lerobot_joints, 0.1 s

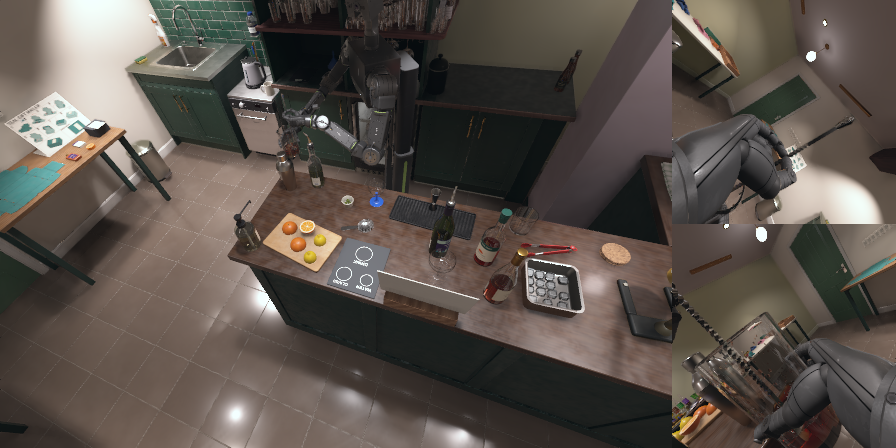R joints 24 36 -55 95 -17 2 140, 521 -17 110, 10 98 -18, 100 -9 3, 81, tips 12 -9 103, 16 91 103, 2 90 106, -12 89 103, -23 88 85. L joints 9 14 -39 120 -33 -26 145, 499 -33 282, 43 -87 23, -90 -44 4, 0, tips 15 -33 91, 16 -46 91, 5 -38 54, -9 -36 47, -18 -35 43. Torso joints 924. Base. Camera 537 1416 1141, -8 -61 -79, -96 26 -10
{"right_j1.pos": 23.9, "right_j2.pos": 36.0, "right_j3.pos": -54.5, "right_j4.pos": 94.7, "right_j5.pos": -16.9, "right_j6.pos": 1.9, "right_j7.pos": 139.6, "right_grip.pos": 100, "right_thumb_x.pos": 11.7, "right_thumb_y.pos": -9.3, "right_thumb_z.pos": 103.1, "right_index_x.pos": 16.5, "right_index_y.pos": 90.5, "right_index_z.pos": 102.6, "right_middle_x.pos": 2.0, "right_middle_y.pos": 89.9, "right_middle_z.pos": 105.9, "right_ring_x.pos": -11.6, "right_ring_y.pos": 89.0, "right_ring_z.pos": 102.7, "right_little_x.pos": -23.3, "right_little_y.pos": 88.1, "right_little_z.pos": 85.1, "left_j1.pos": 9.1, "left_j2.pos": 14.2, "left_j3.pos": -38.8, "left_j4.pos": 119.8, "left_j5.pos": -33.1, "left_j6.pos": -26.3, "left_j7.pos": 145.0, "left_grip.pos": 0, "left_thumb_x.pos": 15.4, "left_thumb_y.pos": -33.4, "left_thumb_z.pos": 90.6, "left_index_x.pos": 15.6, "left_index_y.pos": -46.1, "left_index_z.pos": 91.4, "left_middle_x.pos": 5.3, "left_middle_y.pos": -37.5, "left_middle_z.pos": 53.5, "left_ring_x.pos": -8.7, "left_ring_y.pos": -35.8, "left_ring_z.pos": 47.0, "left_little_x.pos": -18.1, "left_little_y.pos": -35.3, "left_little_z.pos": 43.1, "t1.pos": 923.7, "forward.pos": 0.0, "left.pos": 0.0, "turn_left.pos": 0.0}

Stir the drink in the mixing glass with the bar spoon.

{"right_j1.pos": 23.9, "right_j2.pos": 36.0, "right_j3.pos": -54.5, "right_j4.pos": 94.8, "right_j5.pos": -16.9, "right_j6.pos": 1.9, "right_j7.pos": 139.6, "right_grip.pos": 89, "right_thumb_x.pos": 12.7, "right_thumb_y.pos": 26.5, "right_thumb_z.pos": 102.8, "right_index_x.pos": 16.7, "right_index_y.pos": 63.6, "right_index_z.pos": 106.6, "right_middle_x.pos": 4.0, "right_middle_y.pos": 70.7, "right_middle_z.pos": 107.1, "right_ring_x.pos": -10.3, "right_ring_y.pos": 76.4, "right_ring_z.pos": 104.9, "right_little_x.pos": -23.1, "right_little_y.pos": 88.1, "right_little_z.pos": 85.0, "left_j1.pos": 9.0, "left_j2.pos": 18.7, "left_j3.pos": -36.5, "left_j4.pos": 120.8, "left_j5.pos": -30.6, "left_j6.pos": -24.5, "left_j7.pos": 146.9, "left_grip.pos": 1, "left_thumb_x.pos": 16.2, "left_thumb_y.pos": -37.6, "left_thumb_z.pos": 89.2, "left_index_x.pos": 16.2, "left_index_y.pos": -42.0, "left_index_z.pos": 89.2, "left_middle_x.pos": 5.1, "left_middle_y.pos": -37.3, "left_middle_z.pos": 53.3, "left_ring_x.pos": -8.8, "left_ring_y.pos": -35.9, "left_ring_z.pos": 46.7, "left_little_x.pos": -18.4, "left_little_y.pos": -35.2, "left_little_z.pos": 43.4, "t1.pos": 924.1, "forward.pos": 0.0, "left.pos": 0.0, "turn_left.pos": 0.0}
